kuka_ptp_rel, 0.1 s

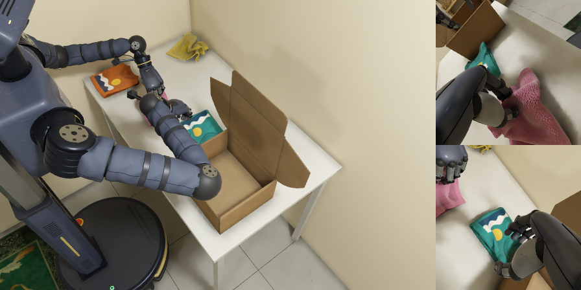R joints 62 38 -87 129 30 -79 70, 422 -51 953, 0 0 -100, 93 38 0, 50, tips 15 14 124, 21 79 125, 4 79 125, -12 80 122, -27 82 109. L joints 24 40 -32 96 79 -81 -68, 447 192 858, 1 1 -100, 10 99 1, 8, tips 15 -31 125, 21 -54 126, 4 -53 126, -12 -48 122, -28 -49 109. Torso joints 767. Base. Camera 79 -804 1933, 34 48 -81, 81 -58 0

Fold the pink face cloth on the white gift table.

R: PTP_REL {A1 0.00, A2 -0.01, A3 0.00, A4 -0.05, A5 0.02, A6 0.03, A7 -0.02}
R: GRIP(51.0)
L: PTP_REL {A1 0.36, A2 0.63, A3 0.17, A4 1.69, A5 0.14, A6 -0.89, A7 1.58}
L: GRIP(0.2)
